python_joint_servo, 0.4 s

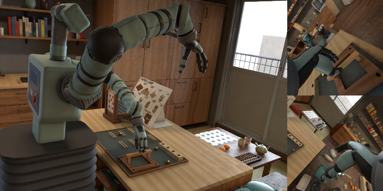R joints 36 129 -8 104 146 -82 41, 380 -409 525, 0 0 -100, 100 0 0, 81, tips 13 -10 103, 18 89 104, 3 89 105. L joints 82 18 -94 88 91 -37 6, 368 -136 84, 0 0 -100, 1 100 0, 25, tips 13 -20 104, 18 -58 105, 3 -58 105. Torso joints 304. Base. Camera -251 -1069 664, 53 80 -27, 84 -53 8
right.servo_j([0.626, 2.258, -0.148, 1.815, 2.542, -1.423, 0.709])
right.gripper.move(0.081)
right.move_thumb(0.013, -0.010, 0.103)
right.move_index(0.018, 0.089, 0.104)
right.move_middle(0.003, 0.089, 0.105)
left.servo_j([1.438, 0.318, -1.635, 1.534, 1.591, -0.644, 0.103])
left.gripper.move(0.025)
left.move_thumb(0.013, -0.020, 0.104)
left.move_index(0.018, -0.058, 0.105)
left.move_middle(0.003, -0.058, 0.105)
torso.move(0.304)
base.move(0.000, 0.000, 0.000)

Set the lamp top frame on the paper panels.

left.servo_j([1.436, 0.324, -1.636, 1.540, 1.587, -0.643, 0.103])
left.gripper.move(0.026)
left.move_thumb(0.013, -0.020, 0.105)
